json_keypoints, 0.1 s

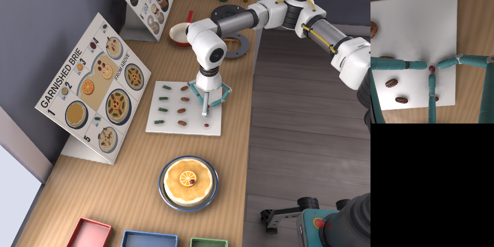R 555 -324 -12, 1 0 -100, -80 60 0, 24, tips 0 -18 167, 16 9 168, -16 9 167. Camera 548 341 841, 8 -58 -81, -100 -8 -5
{"arm": {"points": [554.6, -323.9, 108.1, 572.8, -337.0, -11.8, 537.7, -310.4, -11.9], "thumb": [0.0, -18.1, 166.9], "index": [16.0, 9.3, 167.5], "middle": [-16.2, 9.1, 167.3]}}

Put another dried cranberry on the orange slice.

{"arm": {"points": [554.4, -324.4, 106.1, 569.1, -334.8, -13.9, 540.9, -313.4, -14.0], "thumb": [0.0, -14.0, 167.5], "index": [11.8, 6.2, 167.5], "middle": [-12.1, 7.0, 167.3]}}
